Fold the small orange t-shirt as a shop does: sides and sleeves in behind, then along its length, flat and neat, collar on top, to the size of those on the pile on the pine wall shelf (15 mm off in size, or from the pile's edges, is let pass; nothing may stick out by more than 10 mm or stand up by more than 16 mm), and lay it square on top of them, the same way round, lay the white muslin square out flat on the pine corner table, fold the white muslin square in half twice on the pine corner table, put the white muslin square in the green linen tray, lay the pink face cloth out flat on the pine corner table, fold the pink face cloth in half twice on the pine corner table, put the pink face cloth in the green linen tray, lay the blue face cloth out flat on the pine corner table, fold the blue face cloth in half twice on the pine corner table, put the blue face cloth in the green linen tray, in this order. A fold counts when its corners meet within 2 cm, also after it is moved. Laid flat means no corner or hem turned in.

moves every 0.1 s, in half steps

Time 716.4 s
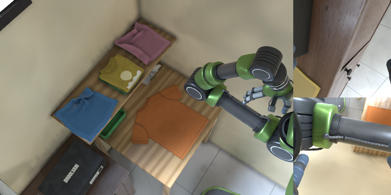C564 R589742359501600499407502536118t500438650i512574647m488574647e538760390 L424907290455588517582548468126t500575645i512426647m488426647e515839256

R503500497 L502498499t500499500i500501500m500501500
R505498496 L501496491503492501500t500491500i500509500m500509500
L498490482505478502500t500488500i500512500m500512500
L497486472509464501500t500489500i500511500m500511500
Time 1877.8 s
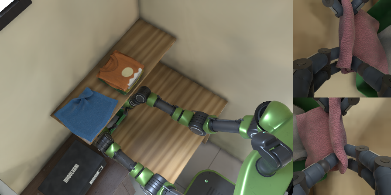C564 R424896434402519504481403513007t500487645i512510648m488512647e552873392 L411896415464519591519597487005t500516645i512493648m488494647e495874312

R501460502516500522500 L498460501516500522500
R505458496515500520500 L507458496513500521500
R512456492513500519500 L511456490513500519500
R521456487511502515500 L520456485511500515500
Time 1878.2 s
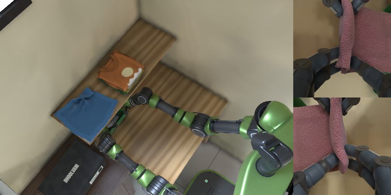C564 R424890434400508505492400505006t500488645i512510648m488512647e555876391 L411889415462508592508600494005t500516645i512493648m488494648e498876310

R528458482509502514500 L527460480508500512500
R538462474508500510500 L535462473508500510500
R545464470505500509500 L544464468505500509500
R555468462 L554468460
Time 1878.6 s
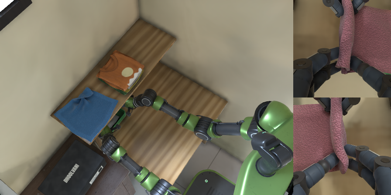C564 R429884431400502506498400501006t500488645i512510648m488512647e560881388 L416884412462502592502600498005t500516645i512493648m488494648e502881306

R563472455 L563470455
R570474451500500500500 L569476449500500500500
R574478450499500498500 L571478448499500498500
R574480450496500495500 L571482448498500494500
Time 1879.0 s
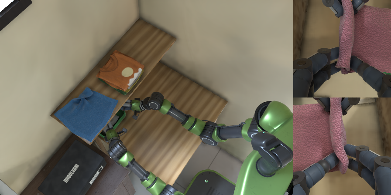C564 R438880425400501506499400501006t500488645i512510648m488512647e568887382 L424880406462502592501600499005t500516645i512493648m488494648e510887301

R572482450496500493500 L569484449496500493500
R569484453495500491500 L567486450493500492500
R567486454494500489500 L566486452492500490500
R565488455492500490500 L566486452492500490500
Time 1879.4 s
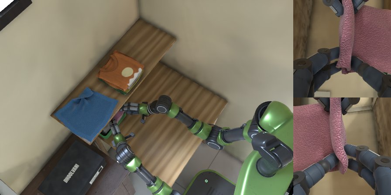C564 R450877416400506506494400504006t500488645i512510648m488512647e575891378 L436877397462506592506600496005t500516645i512493648m488494648e517891295

R565488455492500488500 L564488453492500488500
R565488455492498488500 L564490453492500488500
R563488455492498488500 L562488453492500488500
R562490453492500488500 L560490454492500488500
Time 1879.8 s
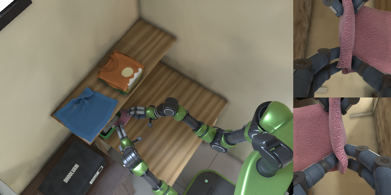C564 R460876409401513505488401508007t500487645i512510648m488512647e581893375 L446876390462512592512599492006t500516645i512493648m488494648e522894291

R559490455492500488500 L558490453490502489500
R558492453491500486500 L555490452490502489500
R554492454489500487500 L555492452489502487500
R553492452489500487500 L553492450491500486500
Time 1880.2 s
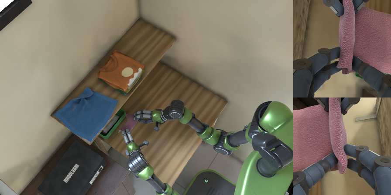C564 R469875402402519505481403513007t500487646i512510648m488512647e585895372 L455874383464519591519597487006t500516645i512493648m488494647e526895288

R553492452491500486500 L553492450491500486500
R553492452491500486500 L553492452491500486500
R550492455491500486500 L550492455492500488500
R538494468 L537494466493500492500
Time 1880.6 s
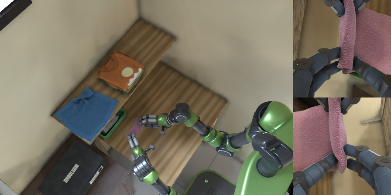C564 R477874395404527504475405518007t500487646i512510648m488512647e588896370 L463874376465526590526595482006t500517645i512493648m488494647e529896285

hold
R510498492
hold
hold
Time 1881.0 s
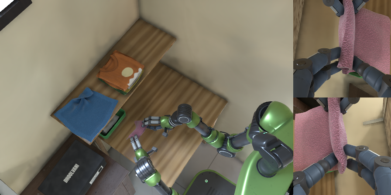C564 R479873392404529504472406519007t500487646i512510648m488511647e589896369 L466873373466528589527594481006t500517645i512493648m488494647e530897284

R502500499
hold
hold
hold
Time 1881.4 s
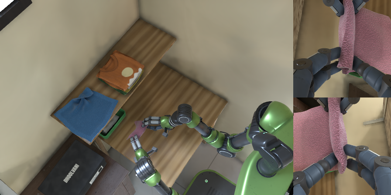C564 R479873392404529503472406519007t500487646i512510648m488511647e589896369 L466873373466528589527594481006t500517645i512493648m488494647e530897284

hold
hold
hold
hold
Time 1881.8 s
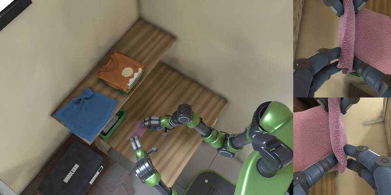C564 R479873392404529503472406519007t500487646i512510648m488511647e589896369 L466873373466529589527594481006t500517645i512493648m488494647e530897284

hold
hold
hold
hold
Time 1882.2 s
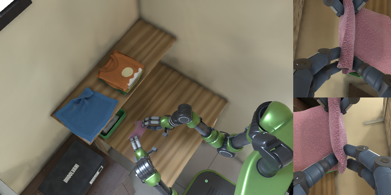C564 R479873392404529503472406519007t500487646i512510648m488511647e589896369 L466873373466529589527594481006t500517645i512493648m488494647e530897284

hold
hold
hold
hold
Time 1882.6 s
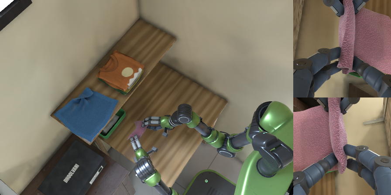C564 R479873392404529503472406519007t500487646i512510648m488511647e589896369 L466873373466529589527594481006t500517645i512493648m488494647e530897284

hold
hold
hold
hold
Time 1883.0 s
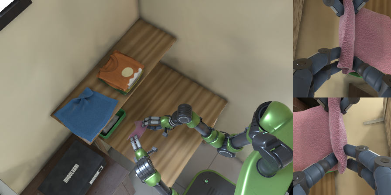C564 R479873392404529503472406519007t500487646i512510648m488511647e589896369 L466873373466529589527594481006t500517645i512493648m488494647e530897284

hold
hold
hold
hold
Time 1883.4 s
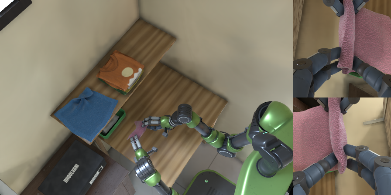C564 R479873392404529503472406519007t500487646i512510648m488511647e589896369 L466873373466529589527594481006t500517645i512493648m488494647e530897284

hold
hold
hold
hold
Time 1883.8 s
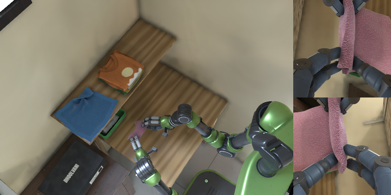C564 R479873392404529503472406519007t500487646i512510648m488511647e589896369 L466873373466529589527594481006t500517645i512493648m488494647e530897284

Re506490498 Le503490497
R500502500e511484496 L500502500e508482493
Re517476494 Le513474489
Re519472494 Le516470486
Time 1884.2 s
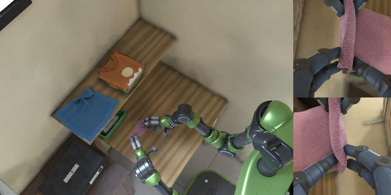C564 R479873392404529503472406519007t500487646i512510648m488511647e591894369 L466873373466529589528594481006t500517645i512493648m488494647e531895283

Re523466492 Le518466485
Re525462492 Le520460483
Re527456491 Le521456482
Re528452488 Le521452480
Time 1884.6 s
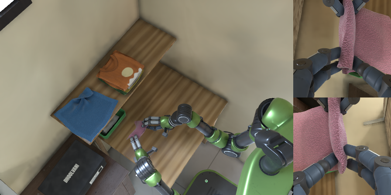C564 R479873392404529503472406520007t500487646i512510648m488511647e594889367 L466873373466529589528594480006t500517645i512493648m488494647e534889280

Re528450488 Le523448480
Re528448488 Le523446480
Re526446489 Le521446482
Re524446490 Le520446483
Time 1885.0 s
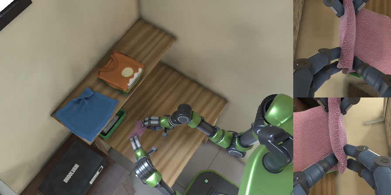C564 R479874392404529503472406520007t500487646i512510648m488511647e599881365 L466873373466529589527594481006t500517645i512493648m488494647e538881277

Re522446490 Le518446483
Re521446493 Le516446486
Re521446493 Le516446486
Re519446494 Le514444487
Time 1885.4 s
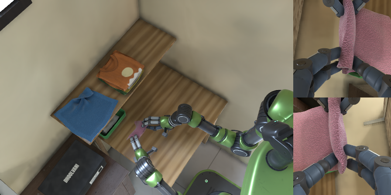C564 R479874392404529503472406519007t500487646i512510648m488511647e602872364 L466874373466529590527594480006t500517645i512493648m488494647e541873275

Re517444494 Le513444489
R504498499e515444495 Le513444489
Re515444495 Le511444490
Re513444495 L501498497e510444492
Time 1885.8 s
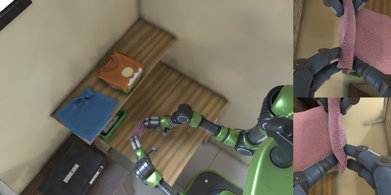C564 R479874392404529503472406520007t500487646i512510648m488511647e605864363 L466874373466529590528594481006t500517645i512493648m488494647e543864273

Re511444496 Le508444493
Re508450497 Le506450494
Re506460498 L503498497e505458496
Re504468499 Le503468497
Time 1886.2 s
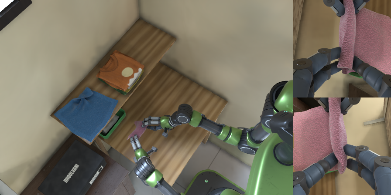C564 R479874392404529503472406519007t500487646i512510648m488511647e607856362 L466874373466529589528594481006t500517645i512493648m488494647e545856272

R502496499
Re500482500 Le500482500
hold
hold
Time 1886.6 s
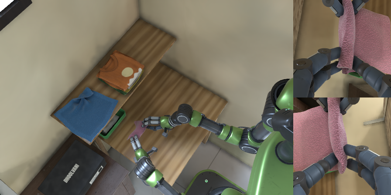C564 R479873392404529503472406520007t500487646i512510648m488511647e607853362 L466873373466529589528594480006t500517645i512493648m488494647e545853271

hold
hold
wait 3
B500498500
B501489500
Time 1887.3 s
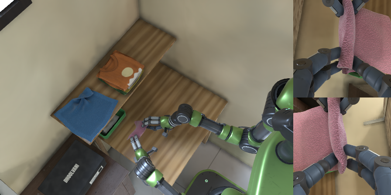C564 R479873393404529503472406519007t500487646i512510648m488511647e607852362 L466873374466529589528594481006t500517645i512493648m488494647e545852271

B503475500
B504461500
L508498512498500501500 B505453500
B505454500
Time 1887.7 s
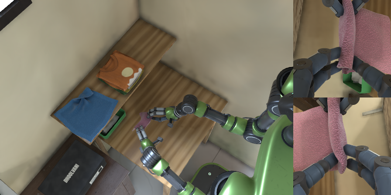C564 R488873408404529503472406520007t500487646i512510648m488511647e615852375 L474873389466529589528594480006t500517645i512493648m488494647e552852284

B504464500
L496498489 B502479500
hold
hold
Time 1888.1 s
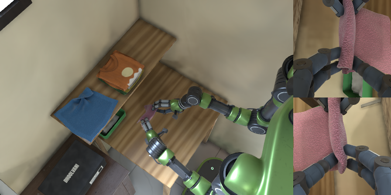C564 R492873415404529503472406520007t500487646i512510648m488511647e620852385 L479873396466529589528594480006t500517645i512493648m488494647e558852294

hold
hold
R508500512498500501500
R510500509
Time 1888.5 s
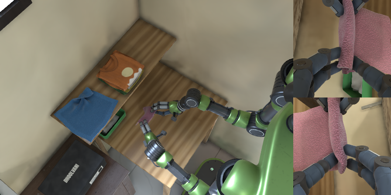C564 R491873414404529503472406520007t500487646i512510648m488511647e619852384 L478873395466529589528594480006t500517645i512493648m488494647e557852293

hold
hold
hold
hold
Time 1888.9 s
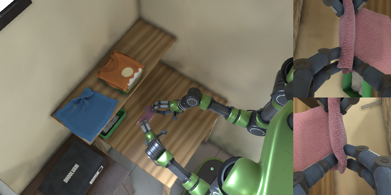C564 R492873414404529503472406520007t500487646i512510648m488511647e620852384 L478873395466529589528594480006t500517645i512493648m488494647e557852293

hold
hold
hold
hold
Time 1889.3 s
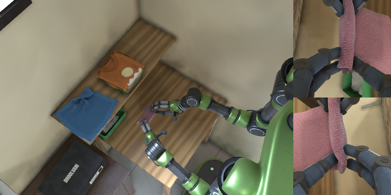C564 R492873414404529503472406520007t500487646i512510648m488511647e620852384 L478873395466529589528594480006t500517645i512493648m488494647e557852293

R528508484497500497500 L528508484497500497500
R555518471496500493500 L555518471496500493500
R579526460495500491500 L579526458493500492500
R591526456493500492500 L590528455492500490500
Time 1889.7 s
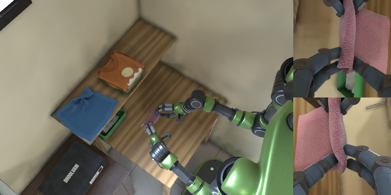C564 R499876410405532502469407522007t500487646i512510648m488511647e625852382 L486876391467532589531593478006t500517645i512493648m488494647e562852289

R592528454492500490500 L592528454492500490500
R590530455492500490500 L592530454492500490500
R588532455492500490500 L590532453492500490500
R588530455492500490500 L590532453492500490500
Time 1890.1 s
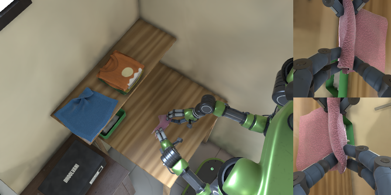C564 R513881403407537501464410526007t500487646i512509648m488511647e638851377 L500881384468538587536590474006t500517645i512493648m488494647e570850280

R590530455492500490500 L588530453492500490500
R588528455492500488500 L588528455492500488500
R583526459492500488500 L582526455492500488500
R577524459491500486500 L576524457491500486500
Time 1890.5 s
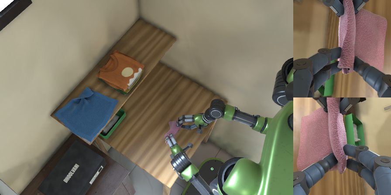C564 R527886396410543499459414529007t500487646i512509648m488511647e650847373 L513886377471543585541586471006t500517645i512493647m488494647e577847270

R571524461491498486500 L571524459491500486500
R567524462489498485500 L567524460490500484500
R566522463489500485500 L565522461490500484500
R566522463489500485500 L565522461489502485500
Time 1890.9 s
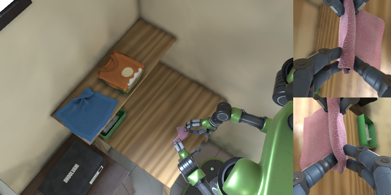C564 R537890390413550496452419534007t500487646i512509648m488511647e658844371 L524890371474550583548581466006t500517645i512494647m488494647e580844262

R564522464490500484500 L563522462489502485500
R564522464491500486500 L563522462489500487500
R562522464491500486500 L561522462491500486500
R560522465492500488500 L559522463492500488500
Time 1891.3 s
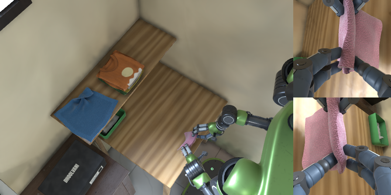C564 R547893384417556494446425538007t500486646i512509648m488511647e665840370 L534893365478556580554575462006t500517645i512494647m488495647e581841255

R556522466492500490500 L554522465494500489500
R550522468 L549524469496500493500
R543524473 L543524471
R537526477 L536526475
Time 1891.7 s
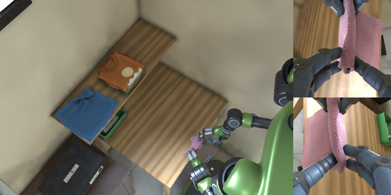C564 R555897379419558492444427540007t500486646i512509648m488511647e672836371 L542897360480558579556573460006t500517645i512494647m488495647e579837248

R528528482 L525528481
R517530488 L517532488
R507532496 L506532494
R499530503 L498530501
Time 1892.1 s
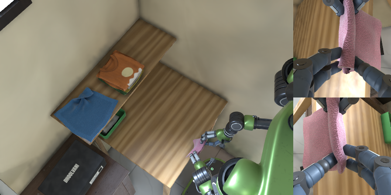C564 R558902377419558492444427540007t500486646i512509648m488511647e675835373 L544902358480559579556572460006t500517645i512494647m488495647e577836244

R490524508501500502500 L490524508501500502500
R483516512503500503500 L483516512503500503500
R476510517504500505500 L476510517504500505500
R473506520504500507500 L470506519504500507500
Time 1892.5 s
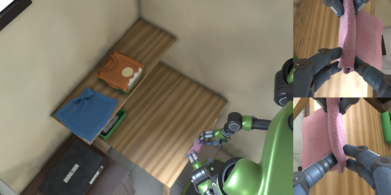C564 R555904379418557493445426539007t500486646i512509648m488511647e673836372 L542904360479557580555574461006t500517645i512494647m488495647e578837246

R470502523504500507500 L469504521505500509500
R470502523504500507500 L467502522505500509500
R468500524507500508500 L469500521505500509500
R472500522 L471500520504500507500
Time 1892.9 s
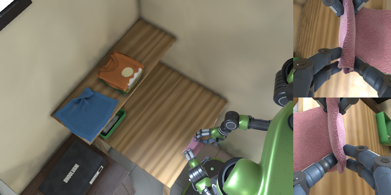C564 R550905383416554495448423537007t500487646i512509648m488511647e669838371 L537905364477554581551578463006t500517645i512494647m488495647e579839250

R480500517504500505500 L478500516504500505500
R489500510
hold
hold
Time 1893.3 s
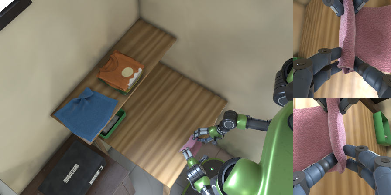C564 R548905384415552495450421536007t500487646i512509648m488511647e667839370 L535905365476552582550579464006t500517645i512494647m488495647e579840253

R500500500
hold
hold
R497506503 L496506501
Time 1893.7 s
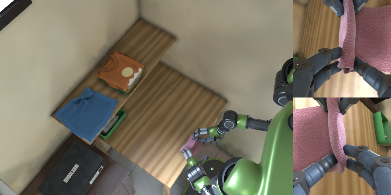C564 R548905384415552495450421536007t500487646i512509648m488511647e667839370 L535905365476552582550579464006t500517645i512494647m488495647e579840253

R493512504 L493512504
R492518507 L489518506499500498500
R490520508499500498500 L488520508497500497500
R487522511496500495500 L486522509496500495500
